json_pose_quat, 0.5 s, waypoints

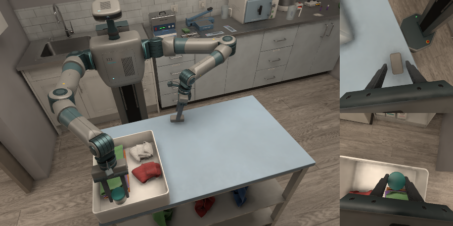R 863 -117 932, 24 0 -97, 0 -100 0, 55. L 413 267 894, -6 -23 -97, -96 26 0, 67. Base. Camera 1361 31 1761, -74 15 -66, 26 96 -7
{"right": {"position": [0.863, -0.117, 0.932], "rotation": [0.002, 0.992, 0.000, 0.122], "gripper": 0.055}, "left": {"position": [0.413, 0.267, 0.894], "rotation": [0.097, 0.603, -0.789, 0.075], "gripper": 0.067}, "base": [0.000, 0.000, 0.000]}

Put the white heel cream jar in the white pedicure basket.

{"right": {"position": [0.862, -0.117, 0.883], "rotation": [-0.001, 0.992, 0.000, 0.124], "gripper": 0.053}, "left": {"position": [0.410, 0.259, 0.862], "rotation": [0.096, 0.603, -0.789, 0.075]}}
